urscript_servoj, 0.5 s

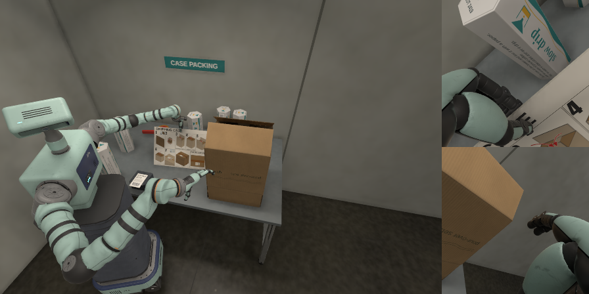R joints 67 71 -36 96 99 -59 25, 590 -236 511, 36 22 -91, 77 48 42, 81, tips 12 -31 89, 17 110 90, 4 111 90. L joints 34 62 -12 77 83 -122 120, 490 535 255, -6 -25 -97, -21 -94 25, 0, tips 13 -34 104, 18 -46 106, 5 -47 107. Torso joints 308. Base. Camera 590 -771 1157, 12 76 -64, 99 -16 0
servoj([1.1639, 1.2450, -0.6302, 1.6841, 1.7270, -1.0375, 0.4330]) # right
rq_move(0) # right
set_thumb([0.012, -0.031, 0.089]) # right
set_index([0.017, 0.110, 0.090]) # right
set_middle([0.004, 0.111, 0.090]) # right
servoj([0.5979, 1.0748, -0.2131, 1.3451, 1.4445, -2.1240, 2.0888]) # left
rq_move(254) # left
set_thumb([0.013, -0.034, 0.104]) # left
set_index([0.018, -0.046, 0.106]) # left
set_middle([0.005, -0.047, 0.107]) # left
set_torso([0.308])
set_base([0.000, 0.000, 0.0000])

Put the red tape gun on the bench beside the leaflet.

set_thumb([0.013, -0.031, 0.089]) # right
servoj([0.5978, 1.0744, -0.2135, 1.3458, 1.4445, -2.1244, 2.0908]) # left
rq_move(173) # left
set_thumb([0.013, -0.018, 0.104]) # left
set_index([0.017, -0.062, 0.105]) # left
set_middle([0.005, -0.061, 0.105]) # left
set_base([0.000, 0.000, -0.0001])
